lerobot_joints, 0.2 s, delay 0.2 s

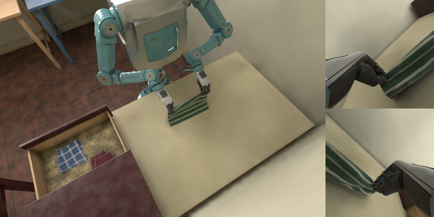R joints 6 23 -44 124 -27 -70 53, 421 -120 96, 35 -1 -94, 94 -1 35, 0, tips 14 36 125, 21 50 125, 4 51 125. L joints 32 36 -73 123 -20 -81 78, 423 114 96, 35 0 -94, -94 1 -35, 0, tips 15 -36 125, 22 -48 125, 5 -46 125. Torso joints 370. Base. Camera 820 -355 1005, -42 20 -89, 49 87 -3
{"right_j1.pos": 5.9, "right_j2.pos": 23.1, "right_j3.pos": -43.5, "right_j4.pos": 123.7, "right_j5.pos": -26.9, "right_j6.pos": -70.3, "right_j7.pos": 53.0, "right_grip.pos": 0, "right_thumb_x.pos": 14.3, "right_thumb_y.pos": 36.5, "right_thumb_z.pos": 124.6, "right_index_x.pos": 20.6, "right_index_y.pos": 49.5, "right_index_z.pos": 125.4, "right_middle_x.pos": 3.6, "right_middle_y.pos": 50.6, "right_middle_z.pos": 125.4, "left_j1.pos": 31.8, "left_j2.pos": 36.3, "left_j3.pos": -73.1, "left_j4.pos": 123.2, "left_j5.pos": -19.9, "left_j6.pos": -81.2, "left_j7.pos": 78.3, "left_grip.pos": 0, "left_thumb_x.pos": 15.4, "left_thumb_y.pos": -36.3, "left_thumb_z.pos": 125.1, "left_index_x.pos": 22.0, "left_index_y.pos": -48.1, "left_index_z.pos": 124.9, "left_middle_x.pos": 5.0, "left_middle_y.pos": -45.9, "left_middle_z.pos": 124.6, "t1.pos": 369.6, "forward.pos": 0.0, "left.pos": 0.0, "turn_left.pos": 0.0}

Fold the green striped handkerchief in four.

{"right_j1.pos": 23.7, "right_j2.pos": 16.6, "right_j3.pos": -36.3, "right_j4.pos": 118.5, "right_j5.pos": -4.1, "right_j6.pos": -87.6, "right_j7.pos": 40.1, "right_grip.pos": 0, "right_thumb_x.pos": 16.7, "right_thumb_y.pos": 54.7, "right_thumb_z.pos": 117.9, "right_index_x.pos": 19.6, "right_index_y.pos": 37.3, "right_index_z.pos": 120.2, "right_middle_x.pos": 4.7, "right_middle_y.pos": 45.5, "right_middle_z.pos": 122.6, "left_j1.pos": 45.7, "left_j2.pos": 32.5, "left_j3.pos": -63.8, "left_j4.pos": 117.9, "left_j5.pos": 8.6, "left_j6.pos": -85.9, "left_j7.pos": 67.0, "left_grip.pos": 0, "left_thumb_x.pos": 16.5, "left_thumb_y.pos": -55.0, "left_thumb_z.pos": 118.3, "left_index_x.pos": 20.1, "left_index_y.pos": -36.7, "left_index_z.pos": 119.8, "left_middle_x.pos": 5.0, "left_middle_y.pos": -41.1, "left_middle_z.pos": 122.1, "t1.pos": 369.3, "forward.pos": 0.1, "left.pos": 0.2, "turn_left.pos": 0.0}
